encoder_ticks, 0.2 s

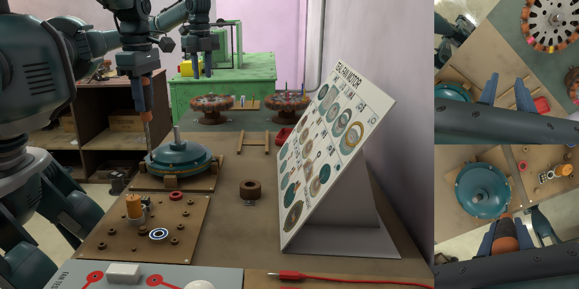R joints 138 10 -118 111 -47 64 89, 333 -3 191, 0 -1 -100, -18 -98 1, 29. L joints 99 70 -81 109 99 -106 -15, 405 343 195, 0 0 -100, 82 57 0, 30. Torso joints 333. Base. Camera 616 -746 386, -15 92 -36, 99 14 -5
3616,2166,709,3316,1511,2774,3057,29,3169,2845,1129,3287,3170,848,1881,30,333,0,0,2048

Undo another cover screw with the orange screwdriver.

3671,2132,656,3315,1577,2731,3326,1,3170,2846,1129,3287,3170,848,1881,30,333,0,0,2048
